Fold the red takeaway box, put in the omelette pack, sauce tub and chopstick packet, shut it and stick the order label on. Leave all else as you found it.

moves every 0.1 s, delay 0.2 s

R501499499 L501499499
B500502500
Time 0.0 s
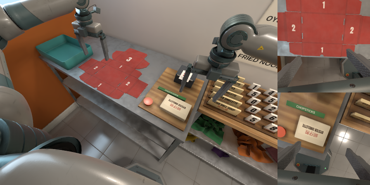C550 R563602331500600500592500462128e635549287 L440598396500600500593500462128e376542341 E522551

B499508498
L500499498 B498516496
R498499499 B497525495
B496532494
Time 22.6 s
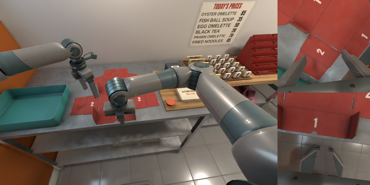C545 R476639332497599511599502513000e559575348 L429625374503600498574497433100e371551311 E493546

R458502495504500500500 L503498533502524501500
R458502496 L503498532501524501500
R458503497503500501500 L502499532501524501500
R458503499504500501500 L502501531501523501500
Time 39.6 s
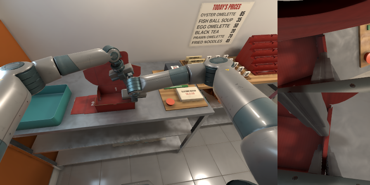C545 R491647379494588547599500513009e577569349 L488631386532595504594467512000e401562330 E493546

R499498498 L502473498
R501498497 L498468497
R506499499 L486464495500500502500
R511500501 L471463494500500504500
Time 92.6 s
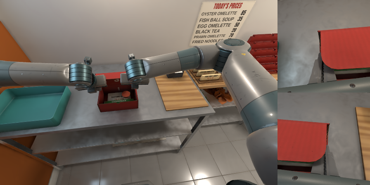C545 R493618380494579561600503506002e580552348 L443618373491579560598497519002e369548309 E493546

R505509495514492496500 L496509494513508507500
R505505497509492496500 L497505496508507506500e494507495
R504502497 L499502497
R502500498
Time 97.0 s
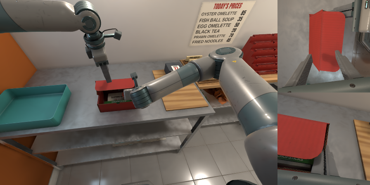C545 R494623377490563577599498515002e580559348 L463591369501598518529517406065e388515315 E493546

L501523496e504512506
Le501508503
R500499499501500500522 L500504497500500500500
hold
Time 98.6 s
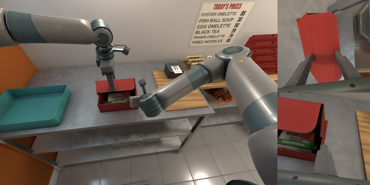C545 R499627368482567572598505519000e586558347 L465604369498599513512514402066e393522320 E493546

R498515504e500512499 L499504499
R500512500 L500516497
L500525498502500500500
L499531501506500501500
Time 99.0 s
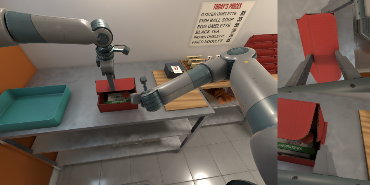C545 R499629372480567571598507520000e589558346 L465604369498599514512514402066e393521321 E493546

L499531504508500501500
L499528505509500501500
L499524507509500501500
L499521507508500501500e502510503
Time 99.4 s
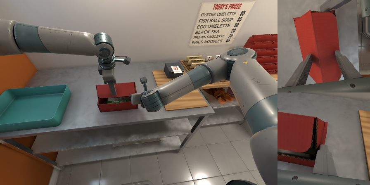C545 R499629373480567572598508520000e590559346 L465613370497598520512520403066e392526322 E493546

L499516506506500501500e501507502
Le502505502
hold
hold
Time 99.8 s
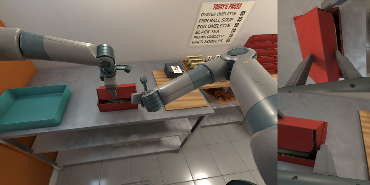C545 R499629373480567572598508520000e590558346 L465619372496596528512529405066e392529323 E493546

hold
L499501501
L499502501
L500506500501500500500
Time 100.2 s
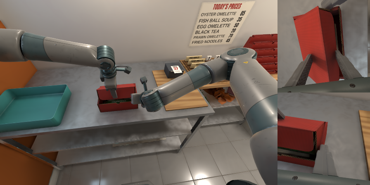C545 R499629373480567572598508520000e590559346 L465620372496596529512529405066e392530323 E493546

L500511499
L500513496499500500500
L501514493495500499500
L501512484492500499500
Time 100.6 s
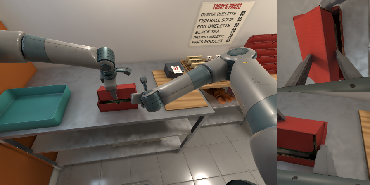C545 R499629373480567572598508520000e590559346 L465622372496595530512530405067e392531324 E493546

L502511477490500499509
L503511474489500499500e500505501
L503512477488500498514e502507502
L502514485487500498500
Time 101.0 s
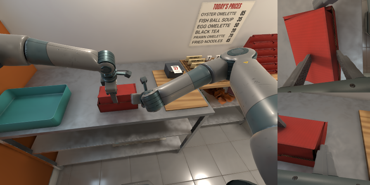C545 R499629372480567572598508520000e590558346 L466626367497597523512523403077e392533324 E493546

L501514491488500498500
L501513495491500499500
L500511497
L500507499
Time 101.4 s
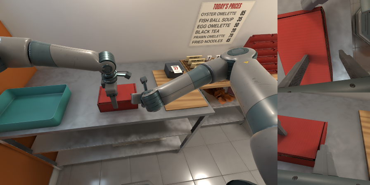C545 R499629373480567572598508520000e590558346 L466630362499600510512510401086e393535324 E493546

hold
hold
R500496499 L498487502
R503486500498500500500 L494473507498500500500
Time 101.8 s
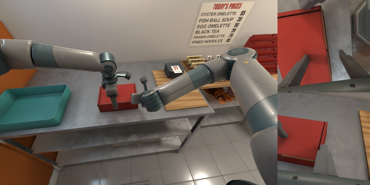C545 R499629373480567572598508520000e590558346 L466632362499600508513508401086e393537325 E493546

R517481504499502506500 L487466519497500500500
R533480508499505514500 L481469527497500500460
R546486512499507519500 L477475533497500500460e498494498
R550490516499508521532 L477480534498500500460e501496500
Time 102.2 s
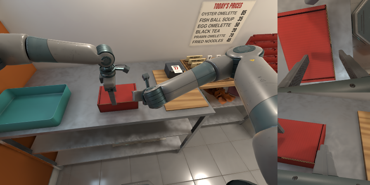C545 R502625373479567571598511519000e593556344 L464624365499600505512505401085e393534323 E493546

R549494519500508521500 L483487525499500500460
R547496521500507521500 L490493513500500500469
R543498521500506519500e558528449
R540498521500506518500e550537448
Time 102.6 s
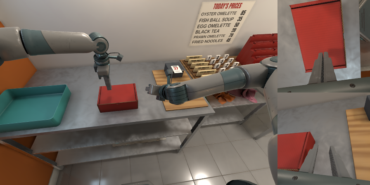C545 R518622379469562573593535509032e617559332 L456618376499600502512502401000e391532322 E493546

R539499521500506518500e542544447
R542499523500507519500e536540447
R546499525500508520500e531533449
R547499526500508521500e527525453
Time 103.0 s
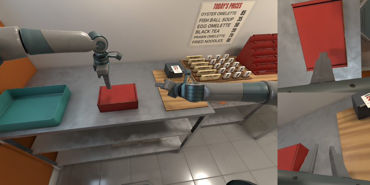C545 R532622386462555575583555502032e636569314 L456618376499600503512503401000e391532322 E493546

R548499526500508521500e522519458
R547499525500507521500e517517463
R547498525500508521500e513515468
R547498525500508521500e509517472
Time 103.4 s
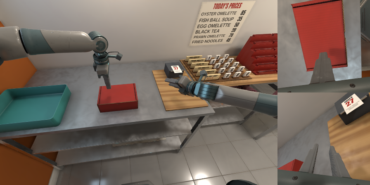C545 R548622396457545578567574495032e646579297 L456618376499600503513503401000e391532323 E493546

R547498526500508521500e505521475
R548499526500508521500e501526478
R547500527500508521500e497528483
R544503530500508521500e493527491
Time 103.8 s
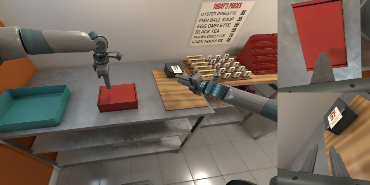C545 R564622405454535582546588489032e650584287 L456618377499600503513503401000e391532323 E493546

R534506532500508521500e486531500
R517511532500508521500
R503512526500507518500
R496508515500505511500
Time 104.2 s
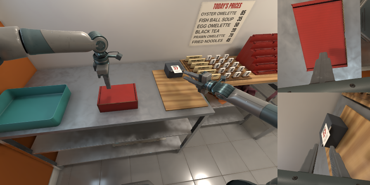C545 R579623415454523585521597485032e649592282 L456618377499600503513503401000e391532323 E493546

R497503506
hold
hold
hold
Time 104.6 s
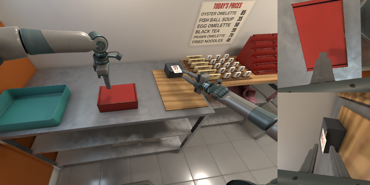C545 R579626421455517588508598484032e643602284 L456618376499600503513503401000e391532322 E493546

hold
hold
R498498498
R497498498 L498500499
hold
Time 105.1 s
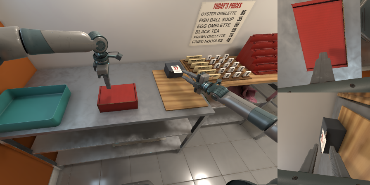C545 R578627421456518588508598484032e642602284 L456618376499600503513503401000e391532322 E493546

hold
hold
R491501514
R483504529500501500500
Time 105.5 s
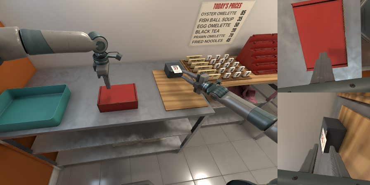C545 R578626421456518588508598484032e642603284 L456618377499600503512503401000e391533322 E493546

R481504533
R485504525
R492501512
R497499503
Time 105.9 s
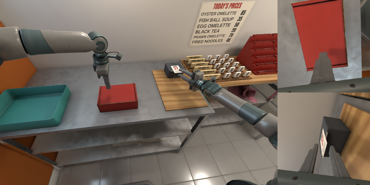C545 R573628429456517588507598484032e637604291 L455618377499600503513503401000e391533322 E493546

hold
R499499498500500500468
R499499499
hold
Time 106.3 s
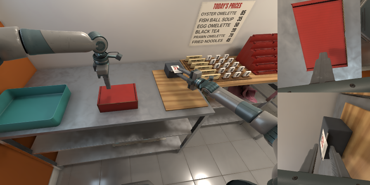C545 R572628432456518588508598484032e635605294 L456618377499600503512503401000e391532322 E493546

hold
hold
hold
R499492497
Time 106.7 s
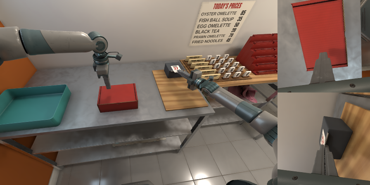C545 R572628432456517588506599484000e635605294 L456618377499600503513503401000e391532322 E493546

R499483495
R498468488
R495459480501499499500
R482462475501493499500
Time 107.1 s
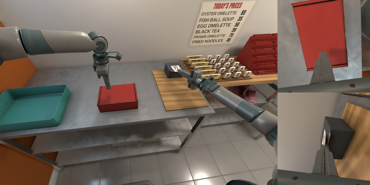C545 R572626431456517588507598484000e636604294 L456618376499600502513503401000e391532322 E493546

R468473474500486499500
R463484477500483499500
R467492481500485500500
R471497484500487500500
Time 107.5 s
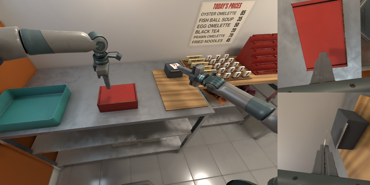C545 R565614424448518584510598485000e641597292 L456618377499600503513503401000e391532323 E493546

R474498485500489500500e502454523
R473498485500489500500e499453525
R471498484500488500500e495454527
R466499482500485499500e491459528
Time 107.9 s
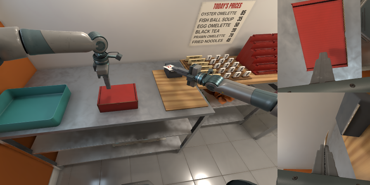C545 R556613419436517575511598487000e644582298 L456618377499600503513503401000e391533322 E493546

R461499479499483499500e487463529
R454500475499480499500e481465533
R449500473499478499500e476469535
R445500471500476498500
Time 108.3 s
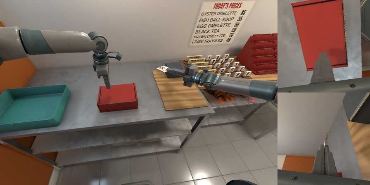C545 R544613413425517563514599489000e643568306 L456618377499600503513503401000e391532322 E493546

R444500470500476498500
R444500470499476499500
R445500469499476499500
R446499470499475499500
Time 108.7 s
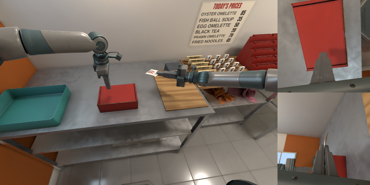C545 R526613404410518541517598494000e635559317 L456618376499600503513503401000e391533322 E493546

R446499469500475499500
R447499470500476499500
R447499470500476499500
R447501471500476499500
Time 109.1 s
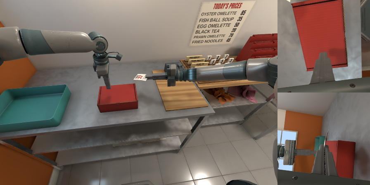C545 R508613394403519513519598498000e622554329 L456618376499600503513503401000e391532322 E493546

R447503472500476499500
R448508475500476499500
R450512478500476499500
R455514482500476500500
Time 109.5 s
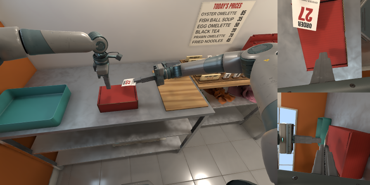C545 R490614384403520485520598504000e604552340 L456618376499600503513503401000e391532322 E493546

R463513486500478500500
R477509491500485500500
hold
hold
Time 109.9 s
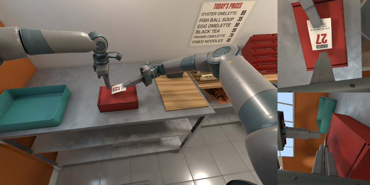C545 R475619379411520459518598509000e580558347 L456618376499600503513503401000e391532322 E493546

hold
hold
hold
hold
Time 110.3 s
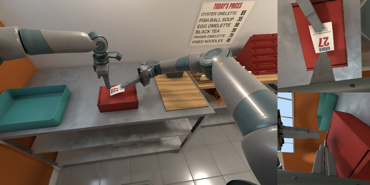C545 R474619378413521455518598509000e574560349 L456618376499600503512503401000e391532322 E493546

hold
hold
R501499498
hold
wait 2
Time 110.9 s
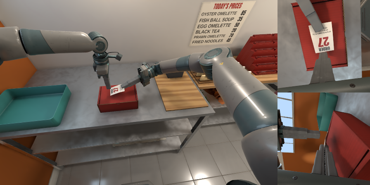C545 R474620378413520456518598509000e574560348 L456618376499600503513503401000e391532322 E493546

R501509499 L503504499500500499500
R502518499 L505509499
R502522499 L508513499500500498500
R502519499 L508515500
R501511499 L507520500
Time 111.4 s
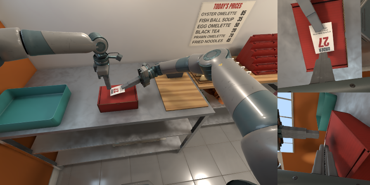C545 R474622379413521456518598510000e574562349 L456619376500600503513503401000e391533323 E493546

L505524499501500499500
L503525499
L501521499
R500496499 L500513499e504508503
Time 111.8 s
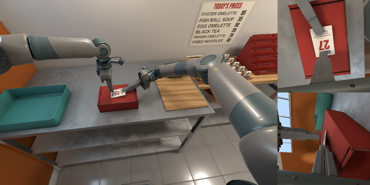C545 R475627378413520456518598509000e572566348 L459626377501600503513502401000e393538324 E493546

R501494499500500500514 L500506498500500501500
R503494500 L500505498500500503500
R509495503 L500505498499500504500
R521494510 L500505499499500504500
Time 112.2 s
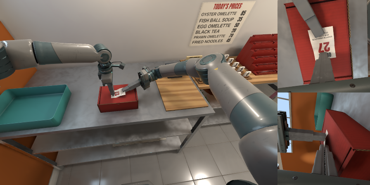C545 R475627379413521456518598509000e572566348 L459631377502600504512503401000e393540325 E493546

R531491515501501499500 L500503499499500502500
R532484513502505494500 L502496499499500500500
R527477506504509489500 L505489499500500498500
R523471500505512485500 L517488501501500497500
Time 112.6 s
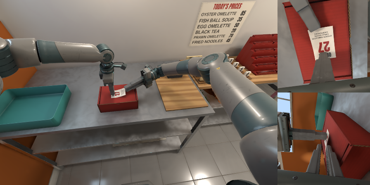C545 R480625382413521456518598509014e575565348 L459631377498600503512503401000e396540326 E493546

R522469497506514484500 L525492501501500496500
R522469497506514483500 L523504501
R521471498506513484500 L513514500500500499500e512511506
R515480499504509489500 L504514500500500502500e511508505
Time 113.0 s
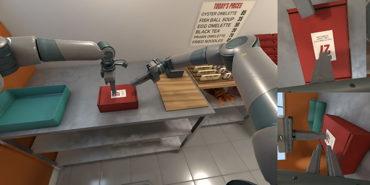C545 R489617383412536469534593511014e590546345 L464628377500600503512503401000e397539326 E493546

R507489499502505494500 L499506499500500504500e512502505
L500497500e509497503
R500500500 L504489500500500500500e504496501
L515488501500500497500e507497502
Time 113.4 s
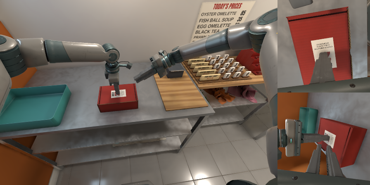C545 R495609383415549482548587510014e597528341 L467631378499600503513503401000e401540328 E493546

L524492501e515500505
L522504501500500498500
L513514500
L503514500500500501500
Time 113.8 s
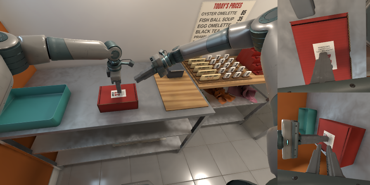C545 R495609383415550482549587510014e597527340 L471628378500600503513503401000e403539328 E493546

L499508499500500503500
L499506499500500504500
hold
hold
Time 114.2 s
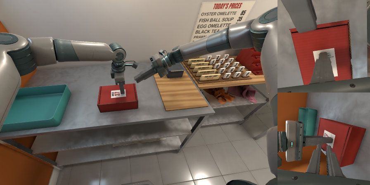C545 R495609383415550482549587510014e597527340 L474631379500600503513503401000e407541330 E493546

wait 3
R499499500
hold
hold
R504495501500500500540 L496485498
R508490501500500500540 L490465496
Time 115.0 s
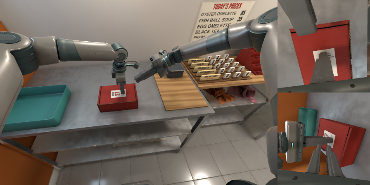C545 R495609383415550482549587510014e596527341 L474631379497600503513503401000e408540331 E493546

R513486501500500500540 L477452490e475471487
R514483499501500500537 L463452483500500500540e465469482
R514483498 L451461478500500500540
R512485499 L446468477500500500540
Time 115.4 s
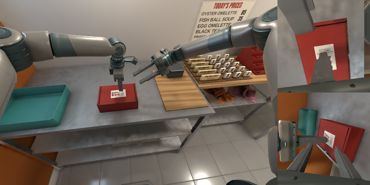C545 R497607383415550482549587510062e598525338 L471622377497600503513503401000e405535328 E493546

R508490501 L449475479499500500540
R504495501 L457479482499500500540
L472487488499500500521
hold
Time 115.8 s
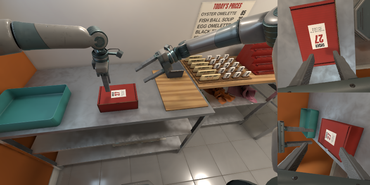C545 R502602384415550483549587511089e601522337 L455610371497600503513504401069e388527320 E493546

L496498497
hold
hold
hold
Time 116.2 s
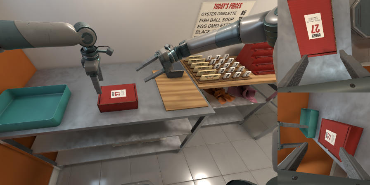C545 R502602384415550482549587511089e601522337 L448607368498600503513503401090e382526316 E493546

hold
hold
R500499498
hold
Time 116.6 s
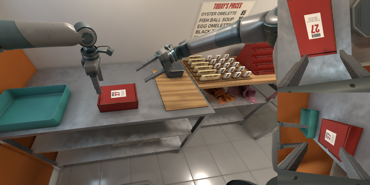C545 R502602384415550482549587511089e601522337 L448607368497600502513503401090e382526316 E493546

hold
hold
hold
hold
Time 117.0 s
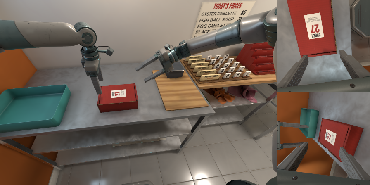C545 R502602384415550482549587511089e601522337 L448607368497600502513503401090e382526316 E493546

done
